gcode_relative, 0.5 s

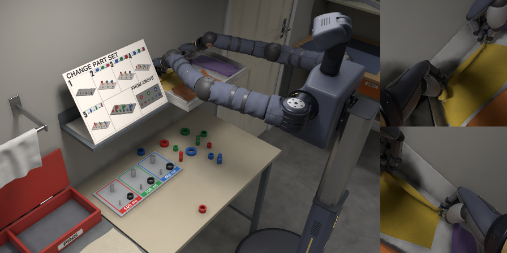R 801 -73 416, 20 1 -98, 98 6 20, 0, tips 16 40 124, 21 51 126, 4 47 125, -12 47 122, -27 49 110. L 799 106 419, 19 -7 -98, -93 32 -20, 0, tips 15 -45 122, 22 -56 126, 5 -54 125, -13 -48 122, -27 -50 109. Base. Camera -315 1376 1431, 46 -64 -62, -79 -61 4

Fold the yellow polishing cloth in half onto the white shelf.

T1 G91 G1 X5.7 Y-1.0 Z-9.4 A0.0 B0.0 C0.0 S0.4
T2 G91 G1 X5.0 Y-0.3 Z-10.5 A-0.2 B-0.4 C0.0 S0.0
